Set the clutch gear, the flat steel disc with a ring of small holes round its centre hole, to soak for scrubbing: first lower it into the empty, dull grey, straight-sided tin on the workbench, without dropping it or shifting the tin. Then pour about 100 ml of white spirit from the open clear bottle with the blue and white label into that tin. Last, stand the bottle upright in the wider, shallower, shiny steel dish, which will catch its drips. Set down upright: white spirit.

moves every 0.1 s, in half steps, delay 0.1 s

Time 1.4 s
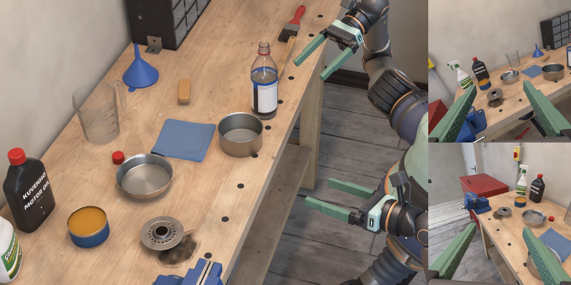C543 R546757589429536440439511579080e602800654 L541761496420514559560523576080e609813428

hold
R500494500 L500496500
R500482500e500482500 L500482500e500482500
R500468500e502468498 L500466500e500466500
R500454500e498454502 L500454500e498454500
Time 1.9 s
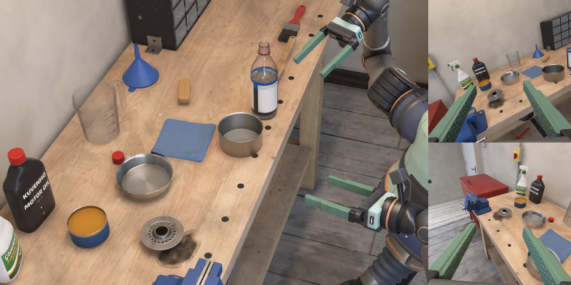C543 R546754589429536440439511579080e601798654 L541758496420514559560523576080e609812428

R500450500e494448504 L500450500e494450500
R500452500e496452502 L500452500e494452500
R500458500e500460500 L500458500e500460500
R500460500e502460500 L500460500e502460500
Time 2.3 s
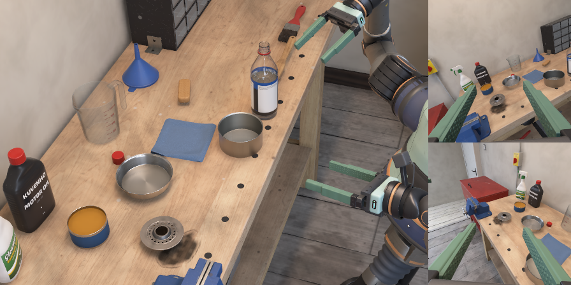C543 R546742589429536440439511579080e600785654 L541746496420514559560523576080e608799428

R500464500e504466498 L500466500e504464500
R500476500e508478494 L500476500e510474502
hold
hold
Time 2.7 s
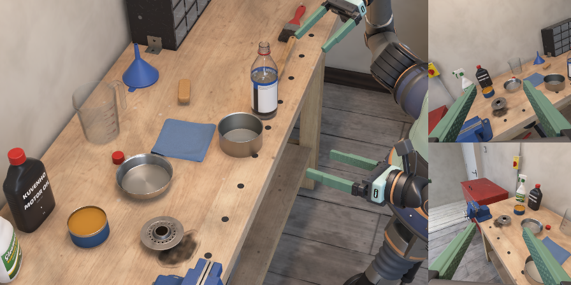C543 R546737589429536440439511579080e602780654 L541741496420514559560523576080e610793428

hold
hold
hold
R492500494502500496460
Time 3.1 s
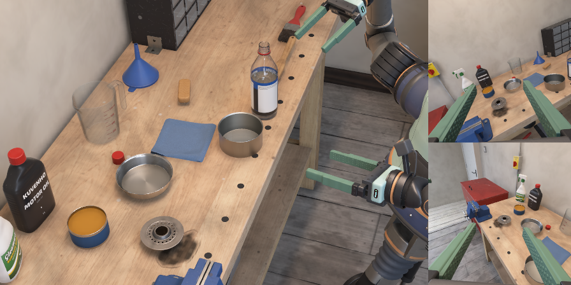C543 R546737589429536440439511579080e602780654 L541741496420514559560523576080e610793428

R478500485506502492460
R461502473510504486460
R445504463514506480460
R431512452519506476460
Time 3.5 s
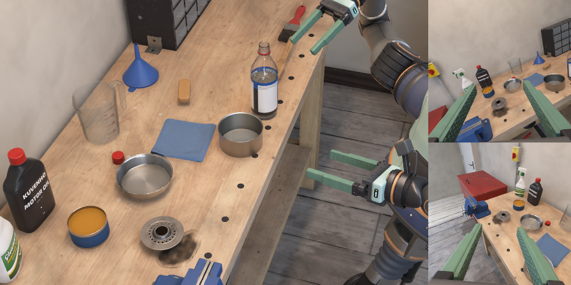C543 R537738584432548445443511581050e593766658 L541741496420514558560523576080e609793428

R423522448519506474460
R421538446517506476460
R423550446514506480500
R427558450512506484500
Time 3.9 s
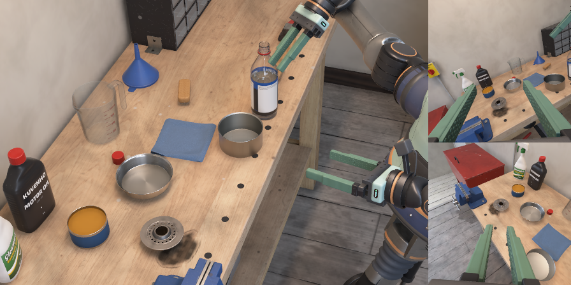C543 R520745572440567455448510585014e568751653 L541741496420514558560523577080e609793428

R431562452512504484500
R431562454512504486500
R429562454510504486500e433496452
R431562454510504486500
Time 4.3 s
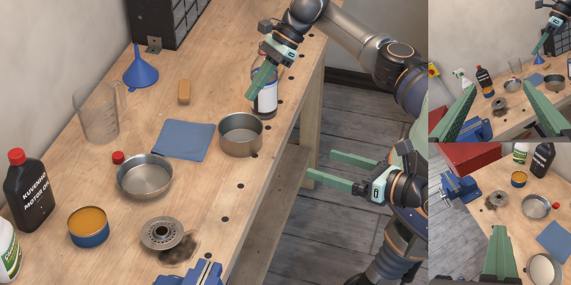C543 R505759561448577464452509587000e551749643 L541741496420514558560523577080e609793428

R431562454512504486500
R429564454512504486500
R429562454510504486500
R429560454510504486500
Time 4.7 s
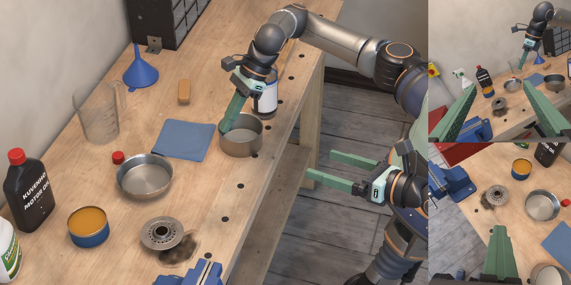C543 R490773550457586472455506589000e537751629 L541741496420514558560523577080e609793428

R429560454512504486500
R427560454512504486500e458504421
R429560456512504486500e462502417
R427560456510504486500
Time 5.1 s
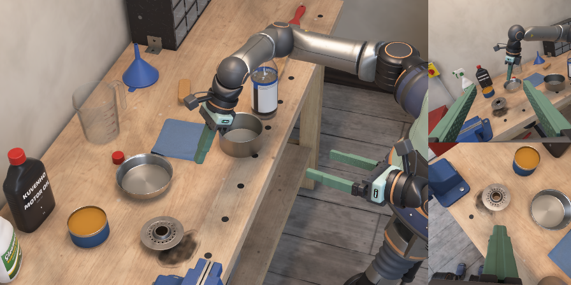C543 R475787539467593482458503591000e527753611 L541741496420514558560523577080e610793428

R429560456510504486500
R435560462510504486500
R445560467510504486500
R458568479510502484500
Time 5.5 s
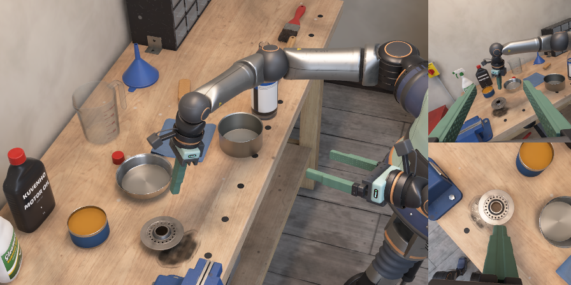C543 R462801530478597490461501592000e522755588 L541741496420514558560523577080e610793428

R472576489510500484500
R484564498508500486500
R492540502504500490500
R496516504
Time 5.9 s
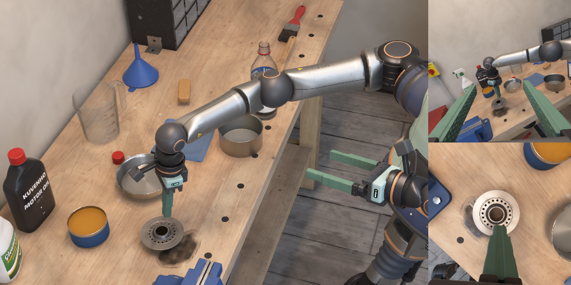C543 R458815528490599496461500592000e524757571 L541741496420514558560523577080e610793428

R496504502500500500500
hold
hold
hold
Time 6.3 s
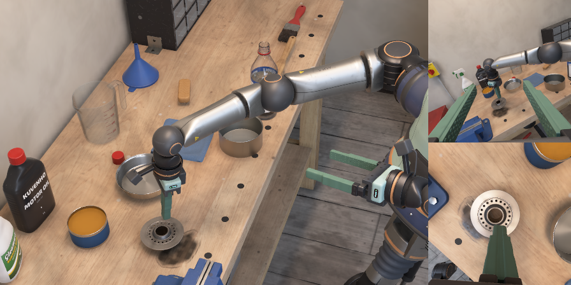C543 R458816528490599496461500592000e524757570 L541741496420514559560523576080e610793428

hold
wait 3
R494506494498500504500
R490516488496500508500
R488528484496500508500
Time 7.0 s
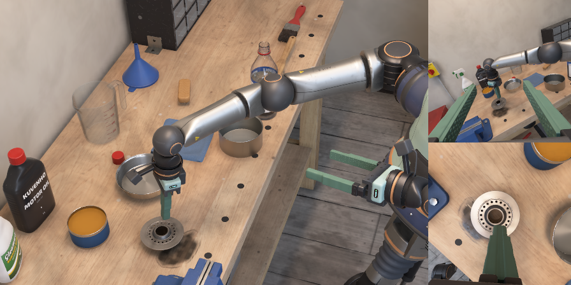C543 R457817527488599495461500592000e524758570 L541741496420514559560523576080e610793428

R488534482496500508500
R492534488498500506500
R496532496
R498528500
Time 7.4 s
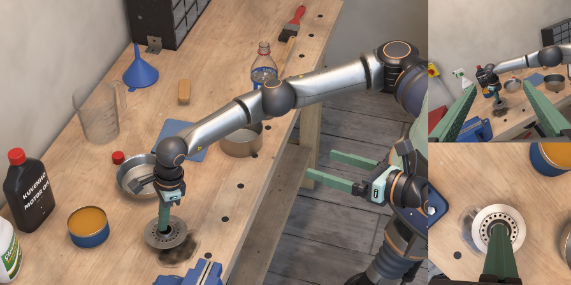C543 R455823524483598492462500592000e524761569 L541741496420514559560523576080e610793428

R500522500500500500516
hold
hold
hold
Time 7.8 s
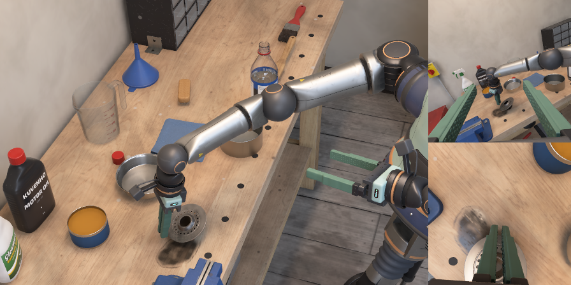C543 R455827524483598493462500592011e525763568 L541741496420514559560523576080e610793428

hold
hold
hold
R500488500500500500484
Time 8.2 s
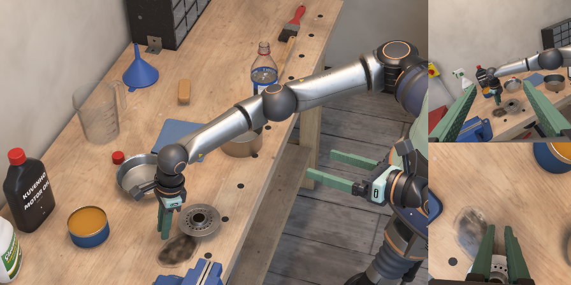C543 R455827524483598492462500592016e525763568 L541741496420514559560523576080e610793428

R502474500
R506454502
R514442506502500498500
R544454519504500490500
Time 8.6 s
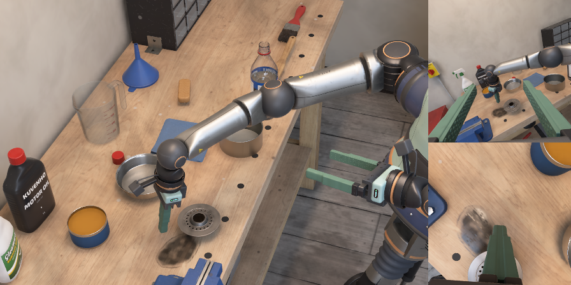C543 R456820525483598493462500592000e524759572 L541741496420514559560523576080e610793428

R577480532506500482500
R585496538508500480500
R575504534506500480500
R553506523504500486500
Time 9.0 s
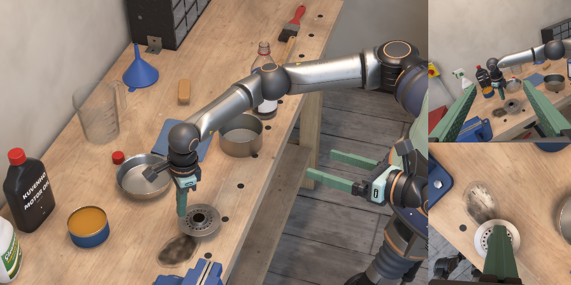C543 R469815531492600497461500592000e523760584 L541741496420514559560523576080e610793428

R534504515504500490500
R516502506
hold
hold
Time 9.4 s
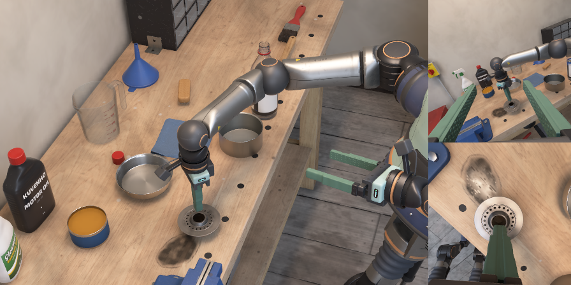C543 R477816534500600500461500592000e523761589 L541741496420514559560523576080e610793428

R500500500
R500502500
R500510498
R500522498
R500530498
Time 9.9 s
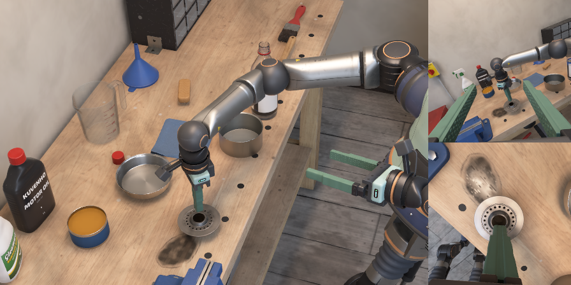C543 R477817534500600500461500592000e523761589 L541741496420514559560523576080e610793428

R498534500
R498534500
R500534500
R500528500
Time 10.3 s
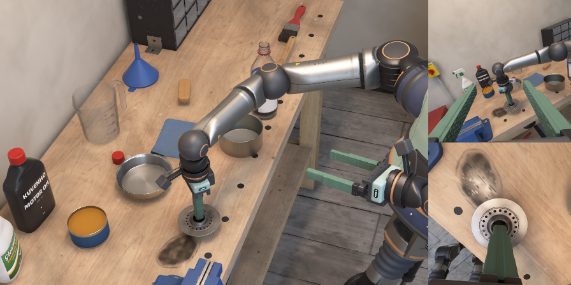C543 R477824534500600500461500592000e523764589 L541741496420514559560523576080e610793428

R500522500500500500516
hold
hold
hold
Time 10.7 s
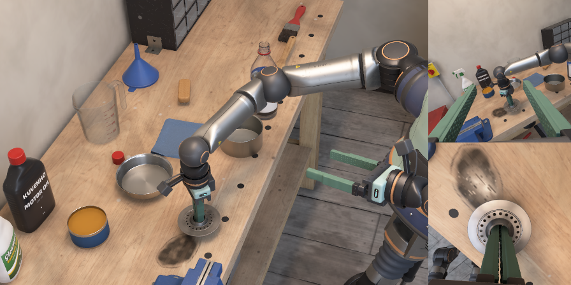C543 R477828534500600500461500592003e524766588 L541741496420514559560523576080e610793428

R500504500
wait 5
R500490500
R500474502
R500446502
R504426506
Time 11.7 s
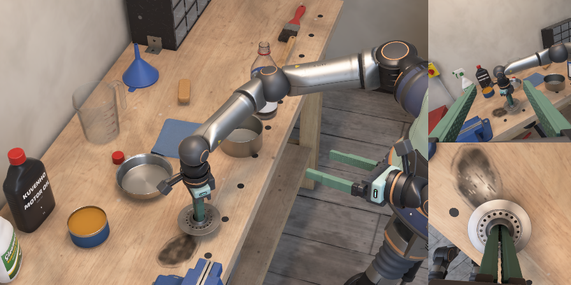C543 R477826534500600500461500592003e523765589 L541741496420514559560523576080e610793428

R506414516500502500500
R511414530500504500500
R521434555498508500500
R530460577500512500500
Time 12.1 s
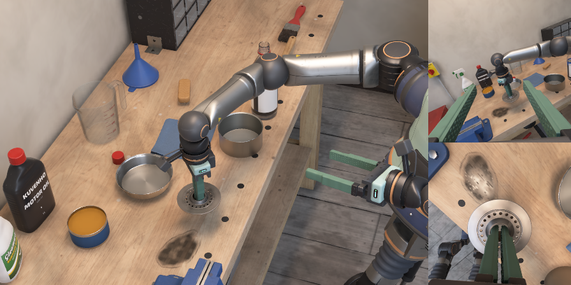C543 R479807539500600500463500593003e523757598 L541741496420514559560523576080e610793428

R534482593500514500500
R534494591500512500500
R536498593500514498500
R536498593500514498500
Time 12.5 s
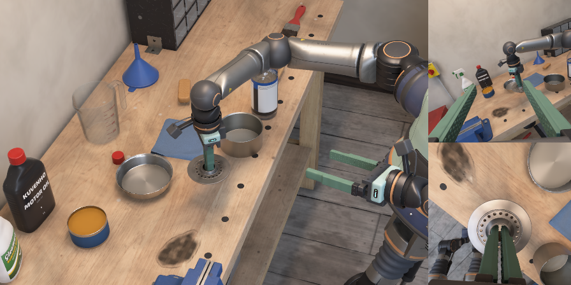C543 R486804559500600500472500596004e530757618 L541741496420514559560523576080e610793428

R536498593500514500500
R536496593500514500500
R534498591500514498500
R534498591500512498500
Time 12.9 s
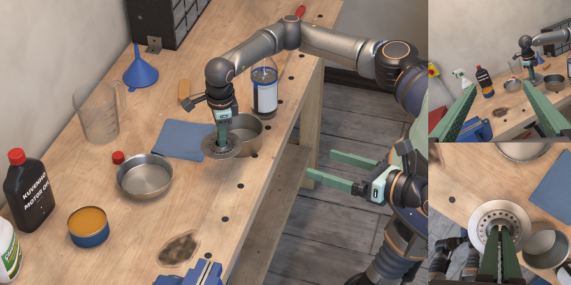C543 R494804580500600500483500599004e542756635 L541741496420514559560523576080e610793428

R534498593500512500500
R534502591500512500500
R530514577502508500500
R524522565
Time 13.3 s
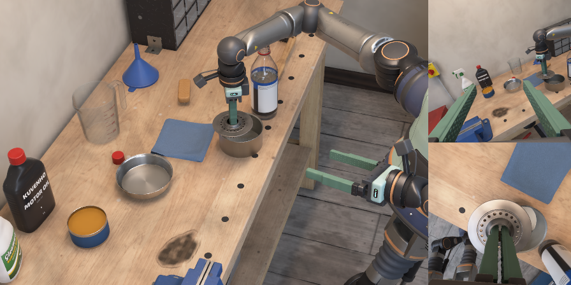C543 R500805598500600499491501600004e554754645 L541741496420514559560523576080e610793428

R517520542
R511512526e520502510
R504504510
hold
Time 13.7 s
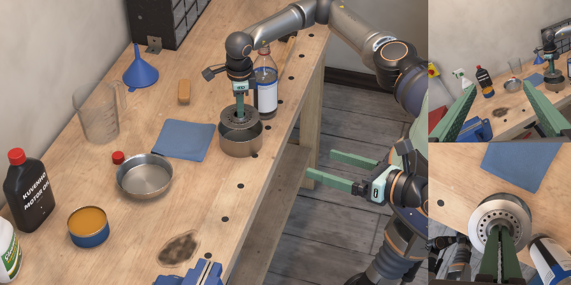C543 R504809608500600500493500600004e562753650 L541741496420514559560524576080e610793428

R500496500
hold
hold
hold
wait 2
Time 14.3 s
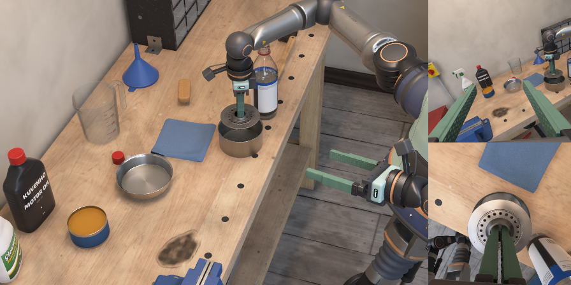C543 R504810609500600500493500600004e562753651 L541741496420514559560523576080e609793428

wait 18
R502508502
R504520504
R504532504
R502540502
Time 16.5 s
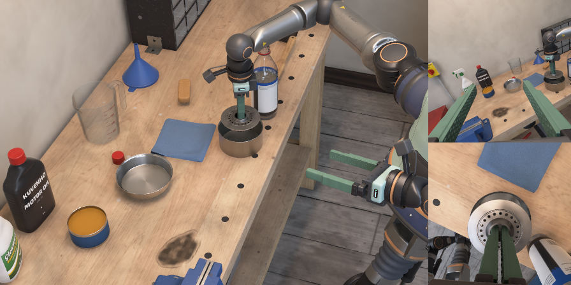C543 R504813609500600500493500600004e563753651 L541741496420514559560523576080e609793428

R502544502
R500542502
R500534500
R500526498
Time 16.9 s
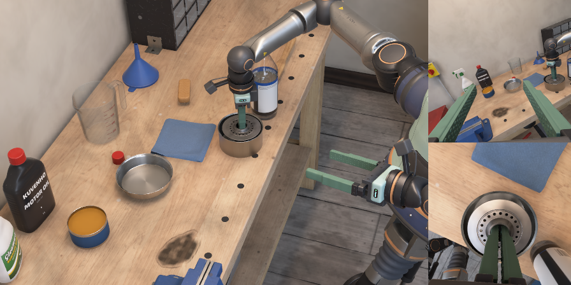C543 R504823610500600500493500600004e562754651 L541741496420514559560523576080e609793428

R500516500
R502510500
R502504500
hold
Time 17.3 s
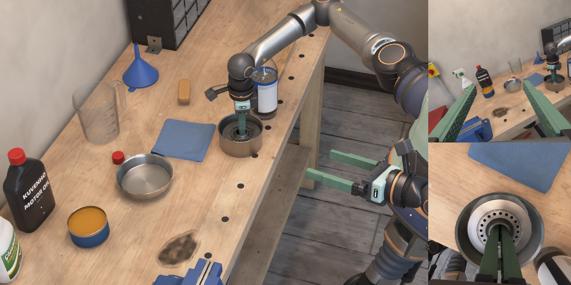C543 R504827610500600500493500600004e562754650 L541741496420514559560523576080e609793428

hold
hold
hold
R502500500
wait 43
R500500500500500498495
hold
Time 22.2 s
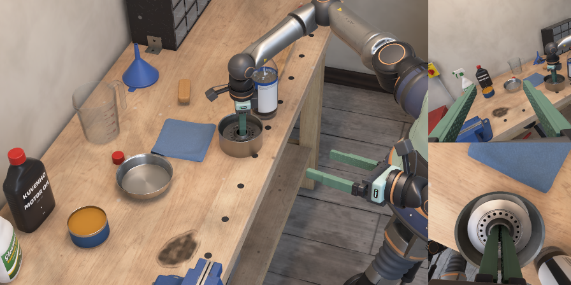C543 R504827610500600500493500600004e562754651 L541741496420514559560523576080e609793428

hold
hold
R500498500
R500490500
R500482500
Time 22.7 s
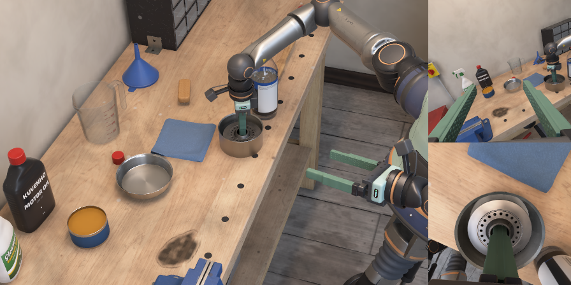C543 R505827610501600500493500600000e562754650 L541741496420514559560523576080e609793428

R500472500
R500464500
R500452500
R498438500
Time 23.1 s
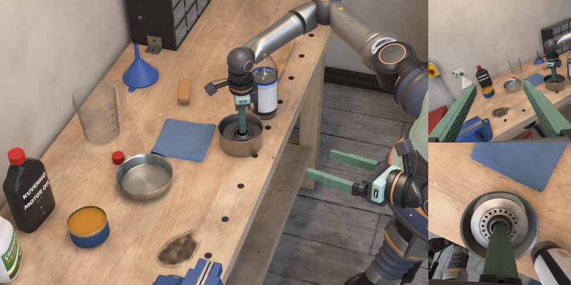C543 R505821610501600500493500600000e563753651 L541741496420514559560523576080e609793428

R494422504498500502500
R486412512498498504540
R467418529496492508540
R449434547492486512540
